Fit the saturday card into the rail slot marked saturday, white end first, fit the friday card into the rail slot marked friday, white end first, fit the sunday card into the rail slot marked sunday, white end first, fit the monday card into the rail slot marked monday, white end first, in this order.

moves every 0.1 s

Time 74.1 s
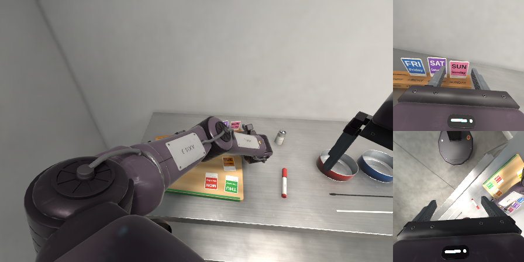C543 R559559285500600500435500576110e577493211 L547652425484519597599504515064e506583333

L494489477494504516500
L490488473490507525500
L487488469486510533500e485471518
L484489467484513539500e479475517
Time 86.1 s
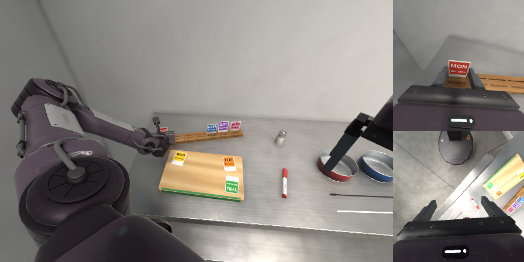C543 R560560285500600500435500576110e579493211 L458656417487551585599499516052e419558334

hold
hold
hold
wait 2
L500499495
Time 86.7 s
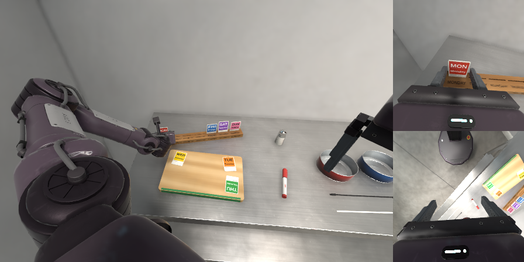C543 R560560285500600500435500576110e579493211 L459656417487551585599499516055e419558334

L500500491500500500525
L501496484
L503490478
L504481472
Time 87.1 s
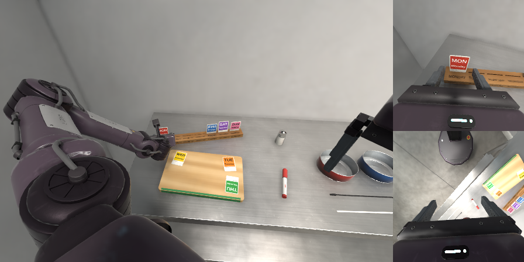C543 R560560285500600500435500576110e579493211 L459654410487551585599499516076e416557332

L504474469e482489483
L504467471
L503465476
L502472484
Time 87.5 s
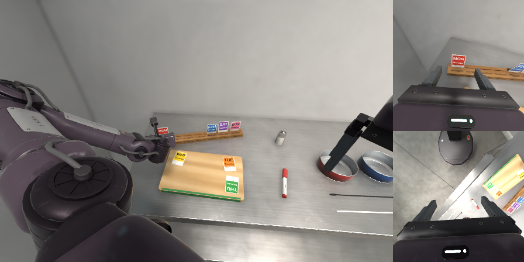C543 R560560285500600500435500576110e579493211 L461641399487551585599499516080e408552323

L501481491
L501490496
hold
hold
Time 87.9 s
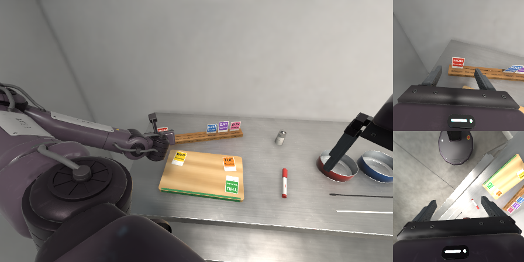C543 R560560285500600500435500576110e579493211 L462636397487551585599499516080e405551319

hold
hold
hold
hold
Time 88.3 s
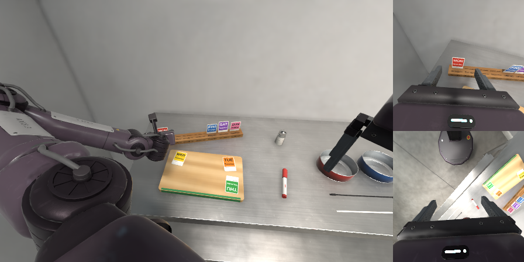C543 R560560285500600500435500576110e579493211 L462636397487551585599499516080e405551319

hold
hold
hold
hold
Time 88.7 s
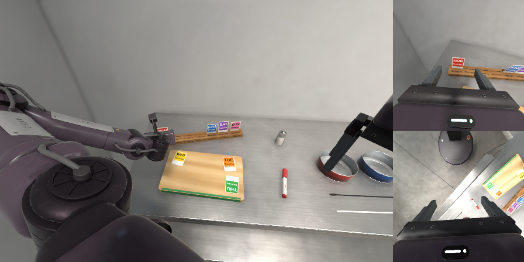C543 R560560285500600500435500576110e579493211 L462636397487551585599499516080e405551319

hold
hold
hold
hold
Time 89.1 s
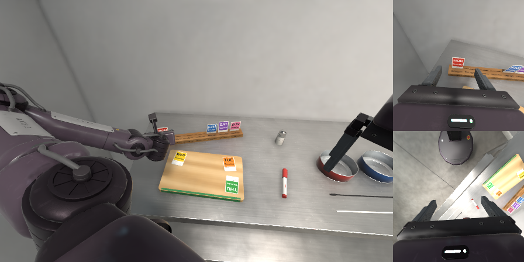C543 R560560285500600500435500576110e579493211 L462636397487551585599499516080e405551319

done
